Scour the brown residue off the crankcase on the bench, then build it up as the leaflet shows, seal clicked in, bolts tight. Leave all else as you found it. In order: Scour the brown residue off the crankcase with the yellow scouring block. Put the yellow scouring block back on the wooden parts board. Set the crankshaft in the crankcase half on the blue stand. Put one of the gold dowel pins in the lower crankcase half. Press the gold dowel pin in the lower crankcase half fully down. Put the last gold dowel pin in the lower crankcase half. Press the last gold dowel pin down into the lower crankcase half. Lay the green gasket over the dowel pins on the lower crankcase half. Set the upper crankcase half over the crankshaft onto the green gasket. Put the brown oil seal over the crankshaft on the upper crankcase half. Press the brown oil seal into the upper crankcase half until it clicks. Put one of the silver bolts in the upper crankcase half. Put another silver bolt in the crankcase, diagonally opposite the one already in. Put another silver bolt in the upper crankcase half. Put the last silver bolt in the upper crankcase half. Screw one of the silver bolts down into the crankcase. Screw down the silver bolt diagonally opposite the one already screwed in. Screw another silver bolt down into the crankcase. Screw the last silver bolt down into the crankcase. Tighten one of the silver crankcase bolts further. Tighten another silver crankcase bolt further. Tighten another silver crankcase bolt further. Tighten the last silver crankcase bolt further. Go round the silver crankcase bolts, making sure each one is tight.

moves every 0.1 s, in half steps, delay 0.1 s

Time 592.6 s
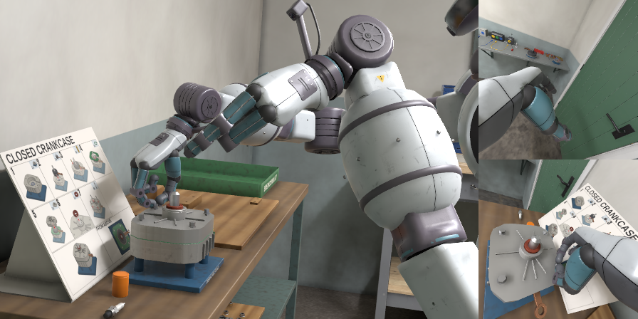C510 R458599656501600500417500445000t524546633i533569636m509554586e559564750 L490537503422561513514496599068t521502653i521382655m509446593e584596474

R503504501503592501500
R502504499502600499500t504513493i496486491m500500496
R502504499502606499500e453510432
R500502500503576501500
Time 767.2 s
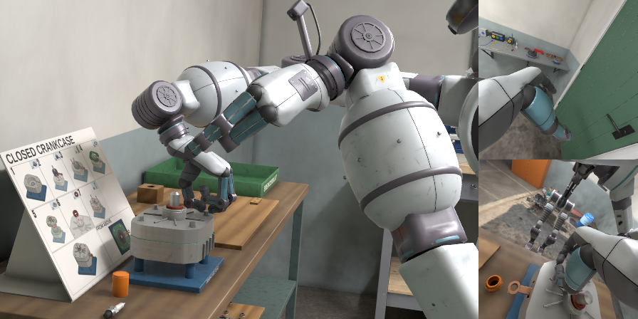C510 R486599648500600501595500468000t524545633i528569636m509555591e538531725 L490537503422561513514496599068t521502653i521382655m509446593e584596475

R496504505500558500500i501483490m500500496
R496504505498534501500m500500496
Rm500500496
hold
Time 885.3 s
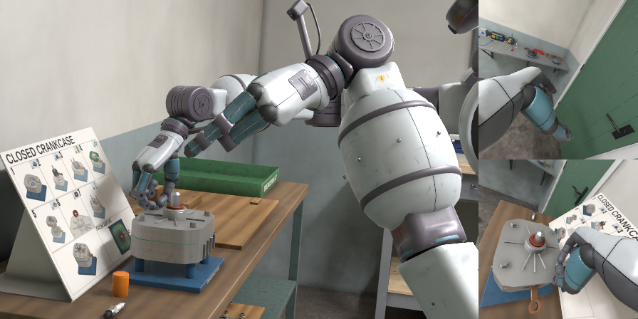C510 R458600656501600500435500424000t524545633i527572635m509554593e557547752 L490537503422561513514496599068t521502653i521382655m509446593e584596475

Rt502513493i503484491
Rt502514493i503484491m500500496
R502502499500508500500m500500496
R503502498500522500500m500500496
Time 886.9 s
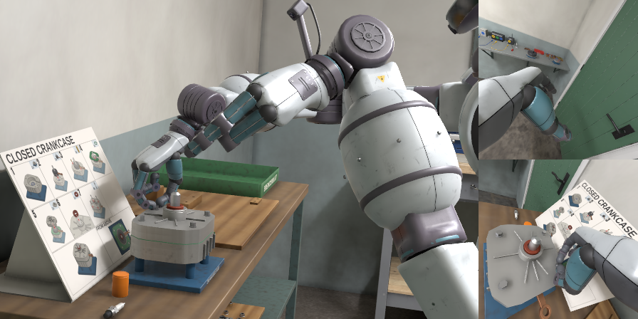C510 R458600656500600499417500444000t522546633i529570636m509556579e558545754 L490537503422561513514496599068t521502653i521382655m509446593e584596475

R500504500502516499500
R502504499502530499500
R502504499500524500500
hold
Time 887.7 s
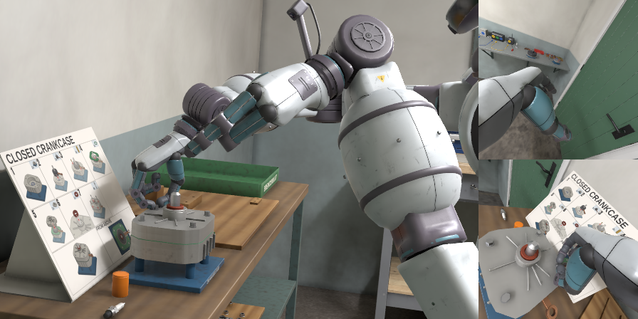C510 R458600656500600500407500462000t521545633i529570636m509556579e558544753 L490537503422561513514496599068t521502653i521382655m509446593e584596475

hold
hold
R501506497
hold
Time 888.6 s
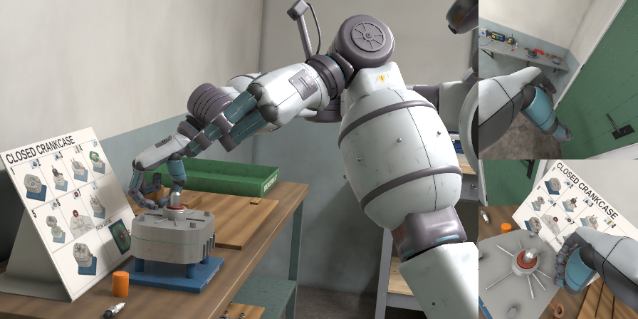C510 R458600656500600499402500480000t522545633i529569636m509556579e556544752 L490537503422561513514496599068t521502653i521382655m509446593e584596475

hold
hold
R499500498
Rt509516492
hold
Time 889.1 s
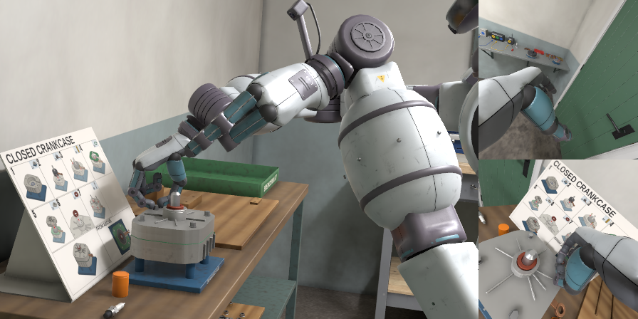C510 R458600656500600500402500483000t522545633i529569636m509556579e556544752 L490537503422561513514496599068t521502653i521382655m509446593e584596475

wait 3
Rt504508496i501492496
Rt499500500i500499500
Rt500499500i500501500
R502502495
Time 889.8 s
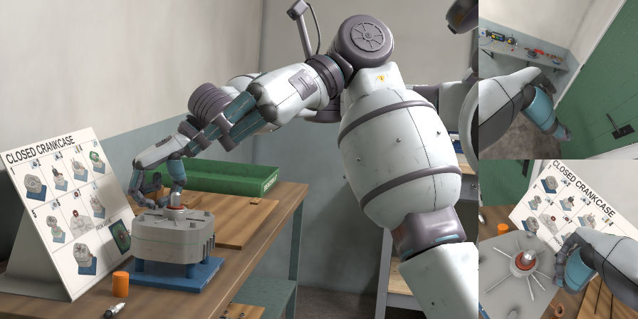C510 R458600657500600500401500483000t524544633i529569635m509556579e556544752 L490537503422561513514496599068t521502653i521382655m509446593e584596475

Rt501499500i500502500
Rt501498500
Rt501494500i500506500m500500501
Rt501491501i499510500m500499506
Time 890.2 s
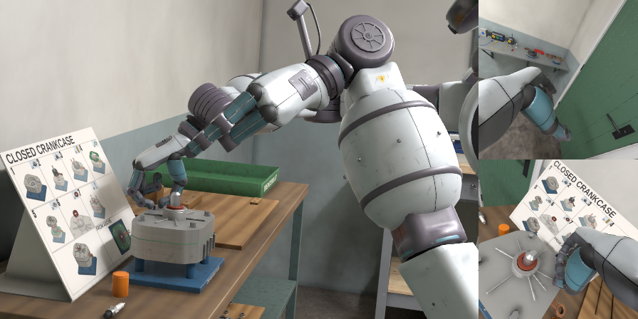C510 R458600656500600500402500483000t523543633i529571636m509556579e556544752 L490537503422561513514496599068t521502653i521382655m509446593e584596475

Rt500494500i497509499m500498509
Rt500498500i497504500m500498509
Rt500501500m500500507
Rt500502500i500499500m500501505
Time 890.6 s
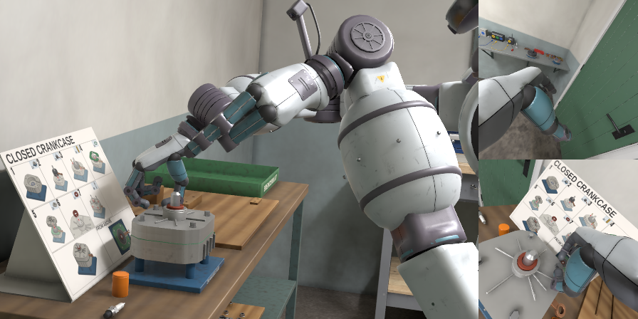C510 R458600656500600500402500483011t524536633i526580635m509554587e556544751 L490537503422561513514496599068t521502653i521382655m509446593e584596475

Ri500499500
R501502497
hold
R501502497
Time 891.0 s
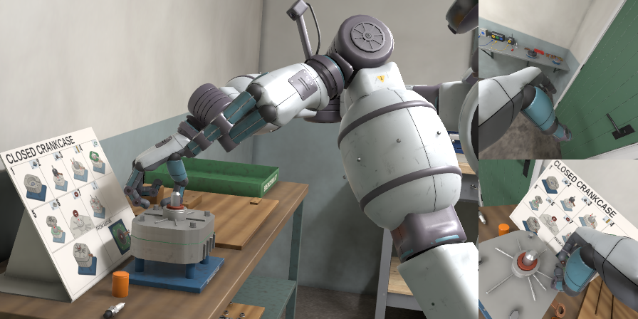C510 R458600656500600500402500483009t524537633i526579635m509555592e556544751 L490537503422561513514496599068t521502653i521382655m509446593e584596475

hold
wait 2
R500498500500494500500m500500501
R500498500500470500500e509482511
R498498501500442500500
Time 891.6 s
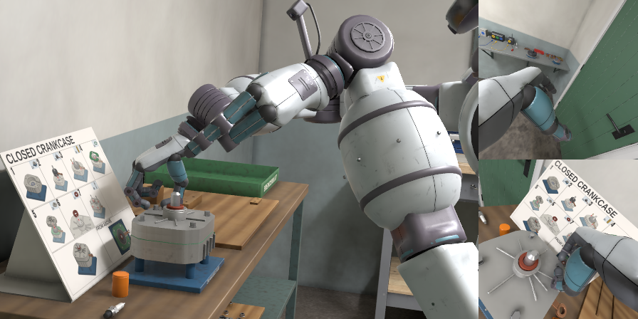C510 R458600655500600500402500481009t524537633i526579635m509555592e556545751 L490537503422561513514496599068t521502653i521382655m509446593e584596475

R498498501500428500500
R498500501500424500500
R497500499497426499500e494512494
R496500497497430499500
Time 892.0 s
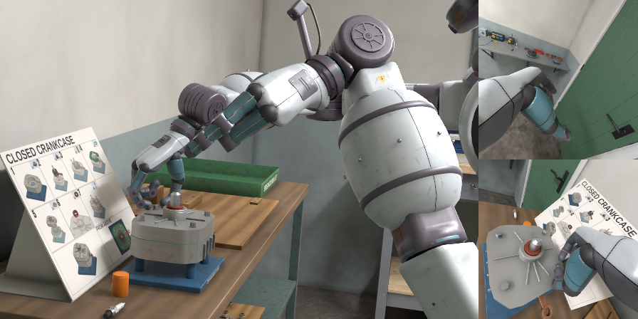C510 R458600655500600501419501441009t524538633i526579635m509555593e557543753 L490537503422561513514496599068t521502653i521382655m509446593e584596475

R499500498497458499500
R500502500500492500500
R501500502500508500500
hold
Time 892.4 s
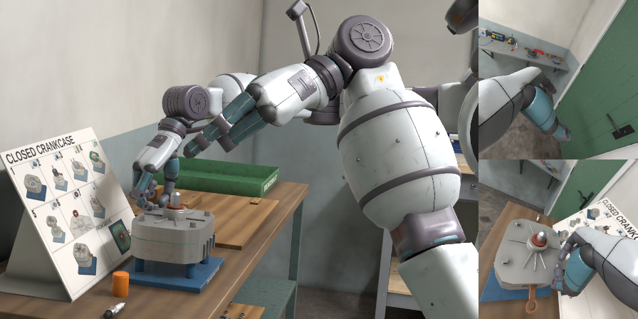C510 R458600655500600500441500420009t524538633i526579635m509555593e556546752 L490537503422561513514496599068t521502653i521382655m509446593e583596475

hold
R499502498
hold
hold
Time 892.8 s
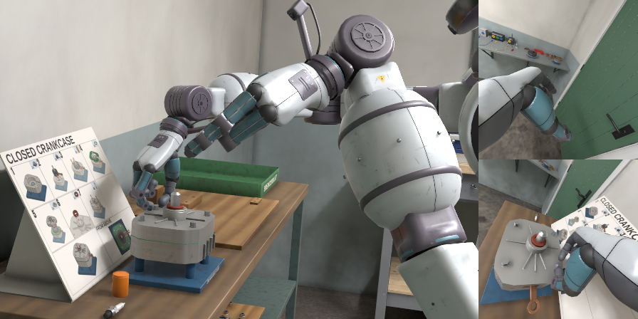C510 R458600655500600500439500421009t524538633i526579635m509555593e556545752 L490537503422561513514496599068t521502653i521382655m509446593e584596475

R500500500500502500500i500499500
R501502502t500504500i500495500
R501502502500502500500i501495500
R501502502500502500500t500504500i501495500
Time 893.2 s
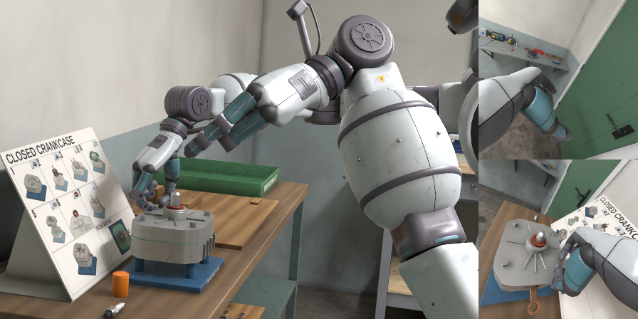C510 R458600655500600500438500422008t524538634i526578636m509555593e556546752 L490537503422561513514496599068t521502653i521382655m509446593e584596475

R500500500t500503500i501495500
R500500500500504500500t500503500i500495500
R500500500500516500500t500503500i500495500
R500500500500526500500t500504500i500500499
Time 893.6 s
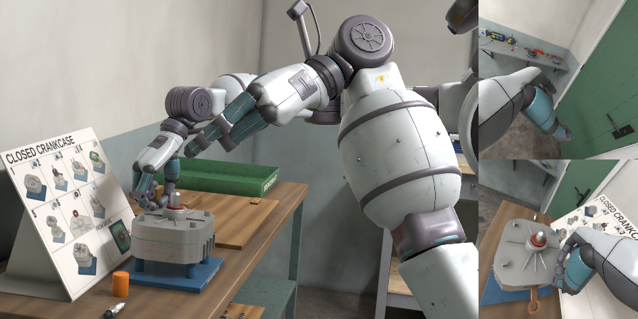C510 R458600655500600500437500423000t524543634i527572636m509555593e557545752 L490537503422561513514496599068t521502653i521382655m509446593e584596475

R501500502500520500500t500500499i500499499
Rt502508495i502491495m500500498
Rt503516490i504483490m500499496
Rt504522488i505478486
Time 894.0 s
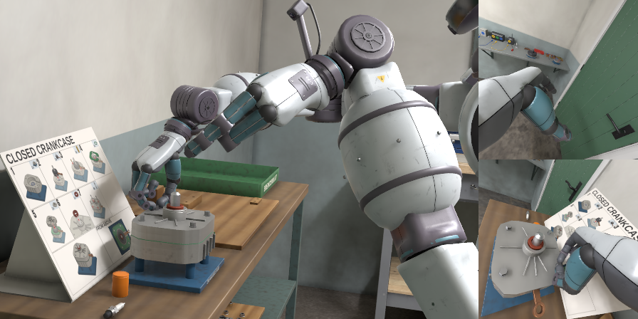C510 R458600655500600500428500431000t524545633i527571635m509555593e557544753 L490537503422561513514496599068t521502653i521382655m509446593e584596475

Rt503521488m500500496
Rt503522488i505478486m500500496
R500500500500504500500m500500496e501490502
R500500500500516500500m500500496
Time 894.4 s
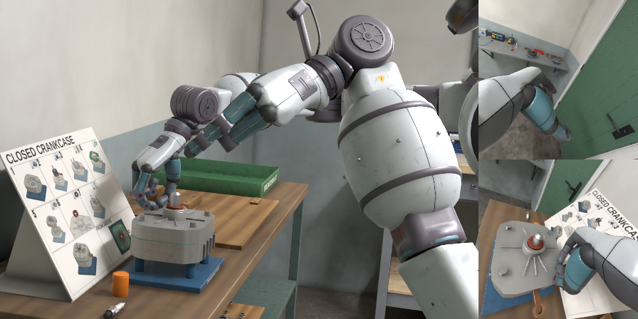C510 R458600655500600500428500431000t524545633i527570636m509554588e557544753 L490537503422561513514496599068t521502653i521382655m509446593e584596475

R501502502500526500500
R501502502500520500500m500500496
hold
Ri505477485m500500496
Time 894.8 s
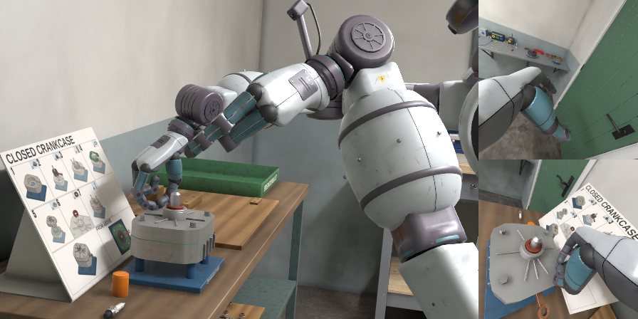C510 R458600655500600499420500440000t523545633i527570636m509554583e558542754 L490537503422561513514496599068t521502653i521382655m509446593e584596475

hold
hold
R498502501500516500500t505522487m500502499
R498502501500526500500
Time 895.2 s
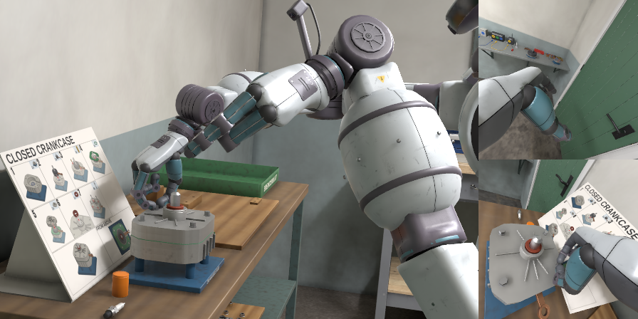C510 R458600655500600500420500441000t523545633i527570636m509554579e558542754 L490537503422561513514496599068t521502653i521382655m509446593e584596475

R499504503502522499500
R499504503502510499500
hold
hold
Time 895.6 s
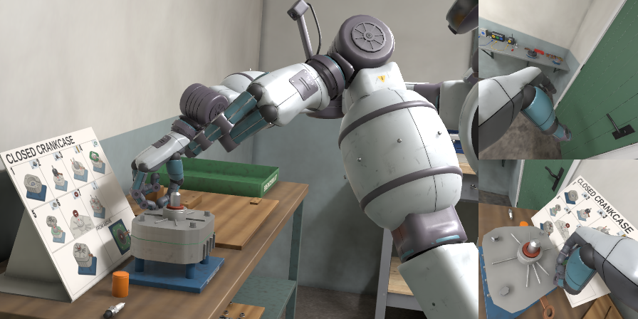C510 R458600655500600500413500451000t522545633i527570636m509556579e558541753 L490537503422561513514496599068t521502653i521382655m509446593e584596475

hold
R499504503500514500500
R499504503500526500500e499492498
R499504503500522500500
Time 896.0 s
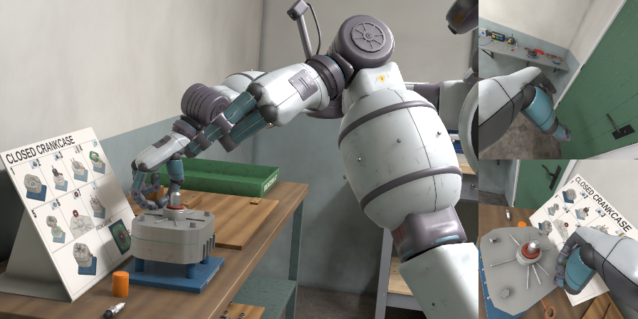C510 R458600656500600500410500457000t522545633i527570636m509556579e558541753 L490537503422561513514496599068t521502653i521382655m509446593e584596475

hold
hold
hold
R499506503502514499500
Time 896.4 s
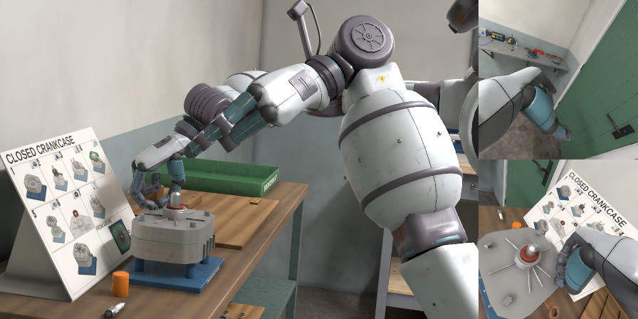C510 R458600656500600500407500463000t522545633i527570636m509556579e557540753 L490537503422561513514496599068t521502653i521382655m509446593e584596475

R499506503502526499500
R499506503500522500500
R498506501500510500500
hold
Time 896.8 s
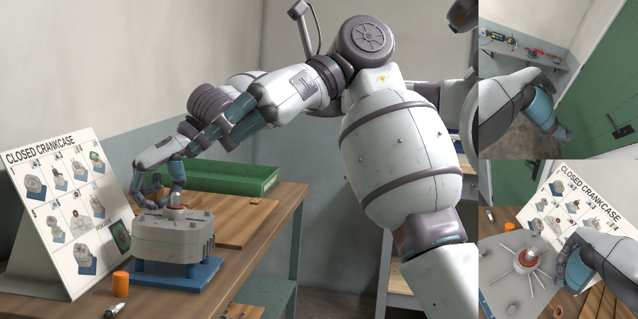C510 R458600656500600500403499475000t521545633i527569636m509556579e557540752 L490537503422561513514496599068t521502653i521382655m509446593e584596475

hold
Rt508522487
R499506503500508500500
R501506502500522500500
R500506500500524500500
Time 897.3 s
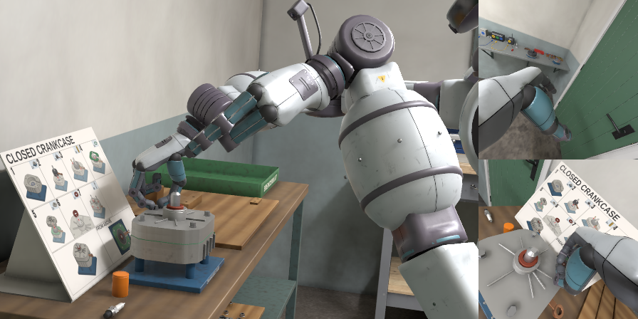C510 R458600656500600500403499477000t522545633i528569636m509556579e556541752 L490537503422561513514496599068t521502653i521382655m509446593e584596475

R501506497502514499500
hold
hold
R503508496499512498500e494496494
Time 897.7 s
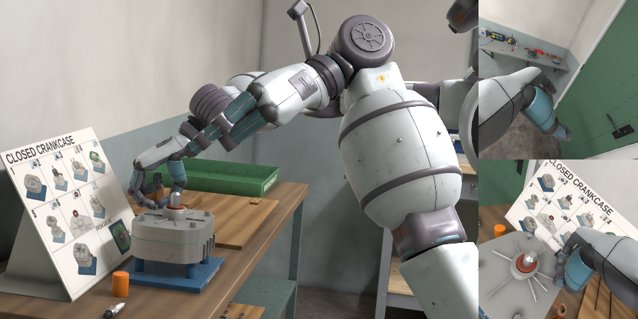C510 R458600656500600500401500488000t523545633i527568636m509556579e555541751 L490537503422561513514496599068t521502653i521382655m509446593e584596475

R503508496499524498500
R504508495500522500500
hold
R502508495
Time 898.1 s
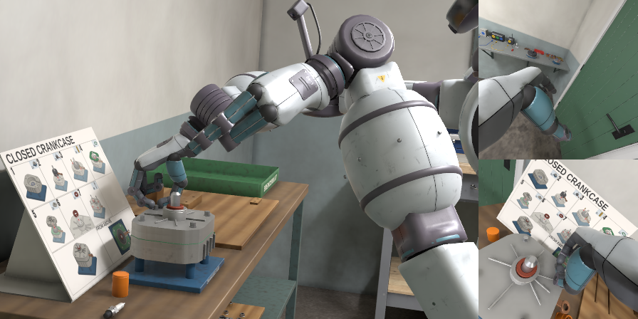C510 R458600656500600499400500500000t522545633i528569636m509556579e554540750 L490537503422561513514496599068t521502653i521382655m509446593e584596475

hold
hold
R500500500500500500500
hold
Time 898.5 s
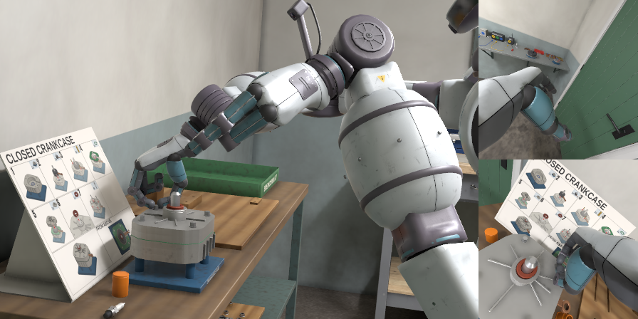C510 R458600656499600500400499501000t522545633i528568636m509556579e554540750 L490537503422561513514496599068t521502653i521382655m509446593e584596475

hold
hold
Rt505514493i503487492
Rt501502499i501497499
Rt499499500i498500500
